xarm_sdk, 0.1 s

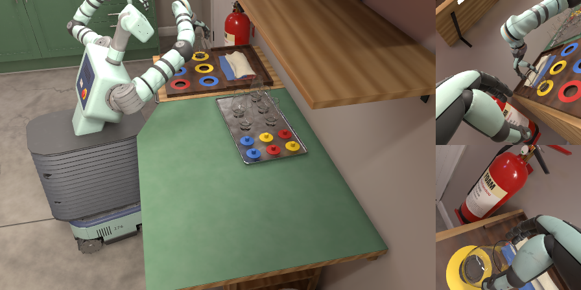R 626 173 120, 0 0 -100, 99 17 0, 66, tips 13 0 104, 18 79 106, 3 78 105. L 396 388 221, 34 -25 -91, -73 53 -42, 52, tips 13 -7 105, 18 -71 106, 4 -72 106. Base. Camera 3 -1502 943, 30 70 -65, 92 -40 0
right.set_servo_cartesian([626.0, 172.8, 119.5, 179.9, 0.1, 99.8])
right.set_gripper_position(699)
right.move_thumb(12.9, -0.2, 104.4)
right.move_index(18.0, 78.9, 105.8)
right.move_middle(3.1, 78.4, 105.1)
left.set_servo_cartesian([395.9, 387.7, 221.4, -155.0, 0.0, -126.1])
left.set_gripper_position(546)
left.move_thumb(12.5, -7.1, 104.6)
left.move_index(17.9, -71.4, 105.9)
left.move_middle(3.5, -71.6, 105.6)
base.move(0.0, 0.0, 0.0)

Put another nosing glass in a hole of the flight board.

right.set_servo_cartesian([626.3, 171.4, 142.9, 180.0, 0.1, 99.8])
right.set_gripper_position(698)
right.move_thumb(13.0, 0.4, 104.4)
right.move_index(17.9, 79.1, 105.8)
right.move_middle(3.1, 78.7, 105.1)
left.set_servo_cartesian([395.7, 387.8, 221.4, -155.0, 0.0, -126.1])
left.set_gripper_position(547)
left.move_thumb(12.6, -6.8, 104.6)
left.move_index(17.9, -71.5, 105.9)
left.move_middle(3.6, -71.8, 105.6)
base.move(0.0, -0.1, 0.0)
